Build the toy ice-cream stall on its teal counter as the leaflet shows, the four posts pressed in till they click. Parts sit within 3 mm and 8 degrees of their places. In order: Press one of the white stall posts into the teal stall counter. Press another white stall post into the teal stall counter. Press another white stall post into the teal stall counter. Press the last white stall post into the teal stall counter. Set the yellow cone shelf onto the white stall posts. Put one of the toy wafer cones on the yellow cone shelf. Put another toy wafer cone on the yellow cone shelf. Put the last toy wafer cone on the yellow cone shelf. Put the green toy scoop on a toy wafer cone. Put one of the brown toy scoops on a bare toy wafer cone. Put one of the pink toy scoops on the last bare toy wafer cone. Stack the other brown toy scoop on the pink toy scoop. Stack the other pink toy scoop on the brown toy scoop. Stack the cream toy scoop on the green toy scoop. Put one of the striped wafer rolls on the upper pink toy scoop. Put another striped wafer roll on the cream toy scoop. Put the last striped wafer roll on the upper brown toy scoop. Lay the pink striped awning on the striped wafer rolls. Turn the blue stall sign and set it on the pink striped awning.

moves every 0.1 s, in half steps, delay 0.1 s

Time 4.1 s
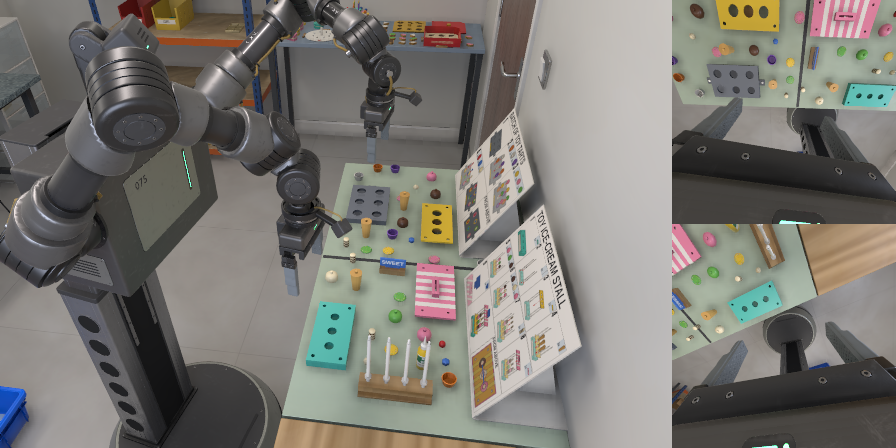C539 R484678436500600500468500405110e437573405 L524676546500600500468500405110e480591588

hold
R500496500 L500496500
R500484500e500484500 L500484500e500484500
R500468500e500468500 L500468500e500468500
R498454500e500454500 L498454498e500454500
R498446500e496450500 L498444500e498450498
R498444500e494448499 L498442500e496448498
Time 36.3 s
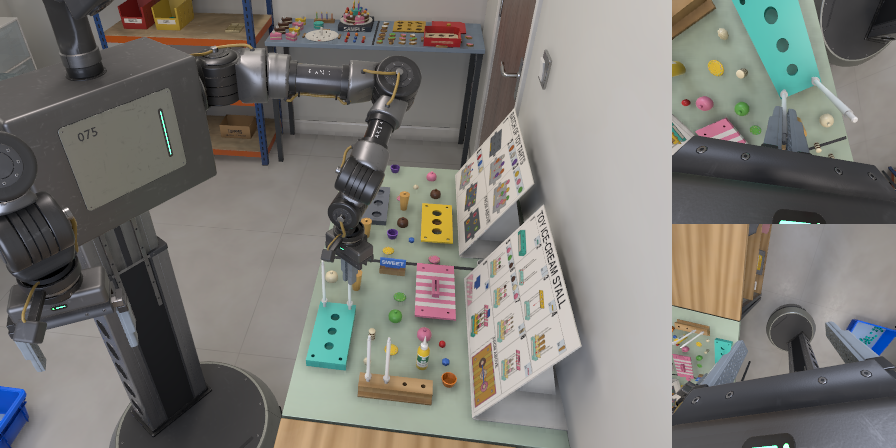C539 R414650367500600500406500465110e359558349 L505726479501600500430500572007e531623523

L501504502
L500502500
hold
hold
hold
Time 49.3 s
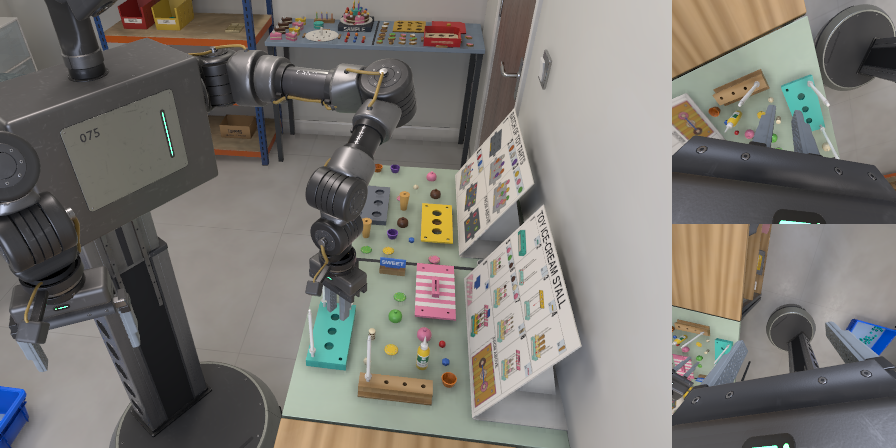C539 R414650366500600500406500465110e358558349 L501705434499600500425499566024e523609483

L570506463499492498500
L548516473
L525520486
L511514495
hold
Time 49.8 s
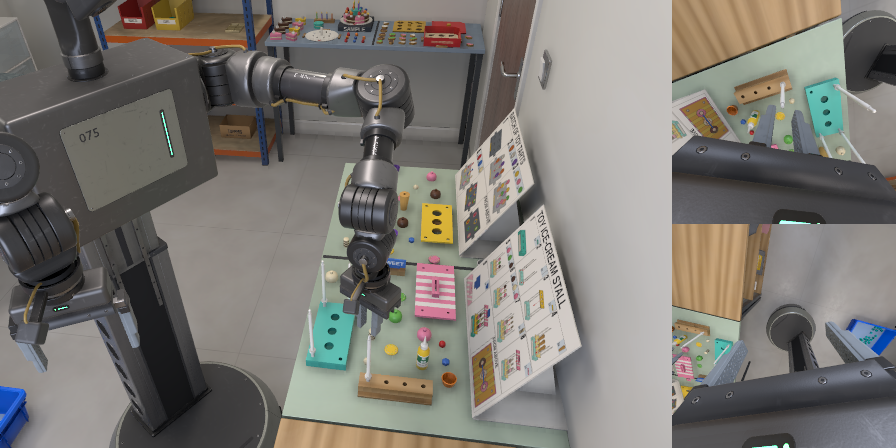C539 R414650366500600500406500465110e358558349 L514708426499600500422500563024e522610480

hold
hold
L500500500500498500500
L500504500
L500522500
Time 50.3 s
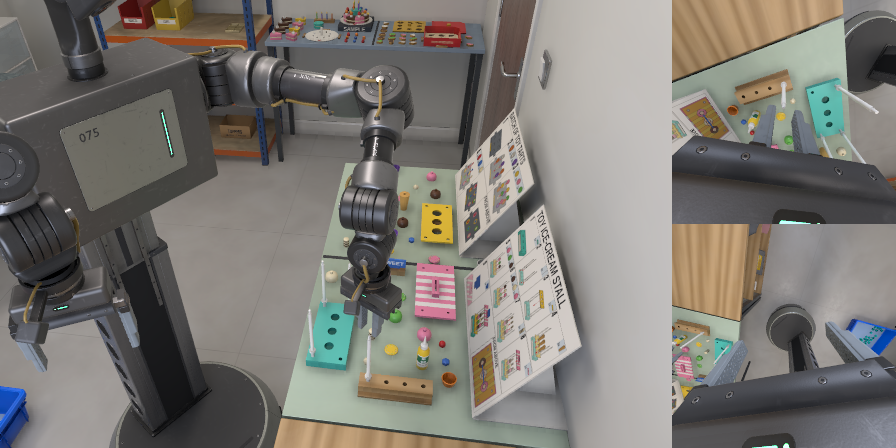C539 R414650366500600500406500465110e358558349 L515708426500600500422500563024e522611480

L500544500
L500564500
L500574500
L500570500
L500556500
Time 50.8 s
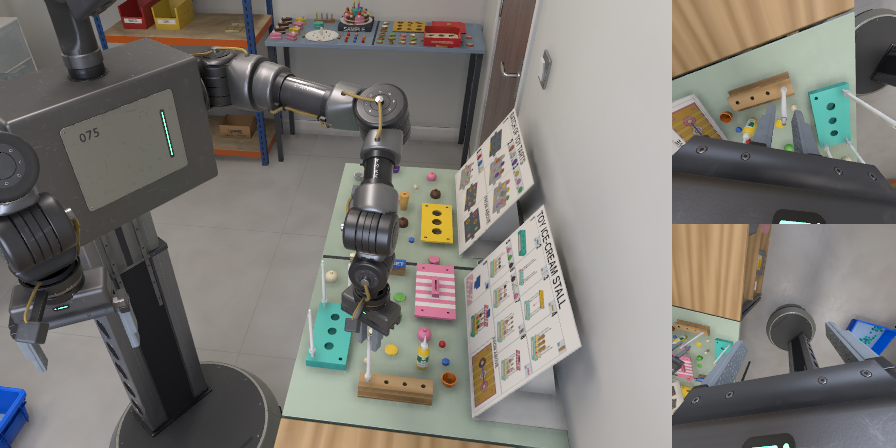C539 R414650366500600500406500465110e358558349 L515721426499600500422500562024e521619478

L500530500
L498512501
hold
hold
hold
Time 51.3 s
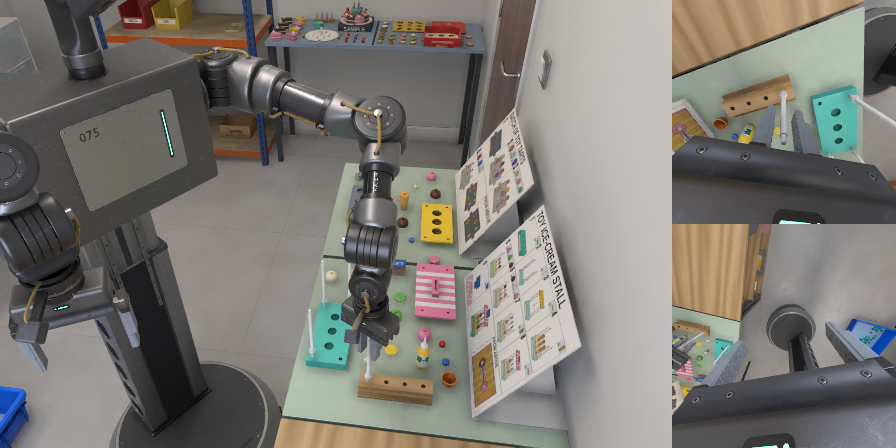C539 R414650366500600500406500465110e358558349 L515727426500600500422500562024e520624477

L502500499500500500476
hold
hold
hold
hold
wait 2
